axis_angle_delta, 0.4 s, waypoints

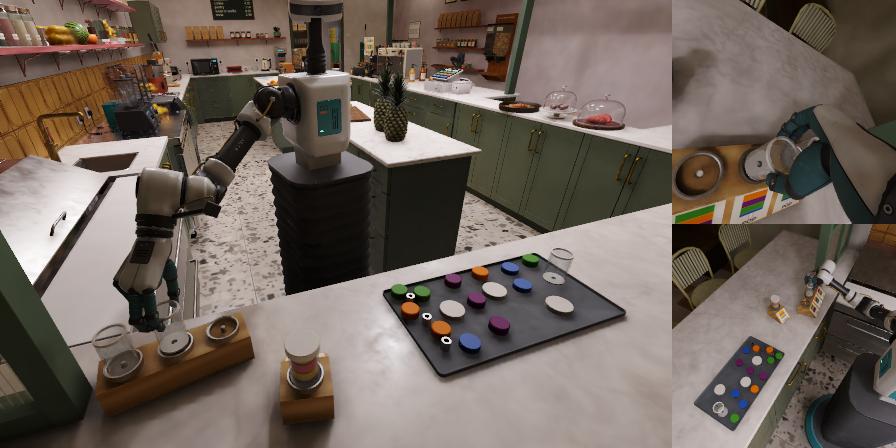R 503 -583 156, 0 -1 -100, 81 -59 0, 44, tips 14 16 124, 24 75 125, 6 75 125, -10 43 56, -22 42 51. Base. Camera 1053 -527 580, -77 42 -48, 49 87 -2

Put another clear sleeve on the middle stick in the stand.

position: 0.0 -0.1 -1.4; gripper: 2.9; thumb: 0.1 1.5 -0.2; index: -0.1 -0.7 -0.1; middle: 0.0 -0.8 -0.2; ring: 0.0 0.0 0.0; little: 0.0 0.0 0.0
base: 0.0 0.0 0.0
